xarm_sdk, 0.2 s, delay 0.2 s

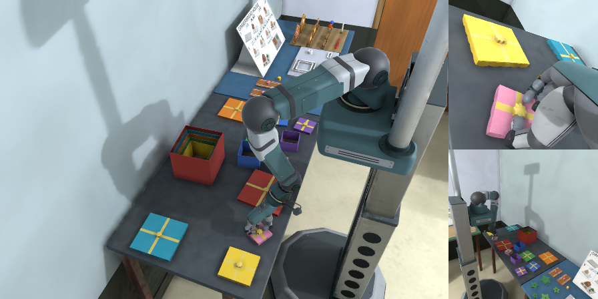R 279 263 14, -2 9 -100, 76 65 4, 15, tips 17 26 106, 18 67 108, 6 44 74. Base. Camera 55 996 1213, 30 -64 -71, -92 -38 -4
arm.set_servo_cartesian([279.1, 262.5, 14.1, 177.6, -4.9, 130.9])
arm.set_gripper_position(129)
arm.move_thumb(17.2, 25.7, 106.2)
arm.move_index(17.5, 66.7, 108.0)
arm.move_middle(5.8, 43.8, 73.8)
base.move(0.0, 0.0, 0.0)

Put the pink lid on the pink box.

arm.set_servo_cartesian([278.7, 262.7, 10.3, 177.6, -4.9, 130.9])
arm.set_gripper_position(126)
arm.move_thumb(16.2, 22.7, 106.2)
arm.move_index(18.5, 57.8, 107.2)
arm.move_middle(5.8, 43.7, 73.5)
base.move(-0.1, 0.0, 0.0)
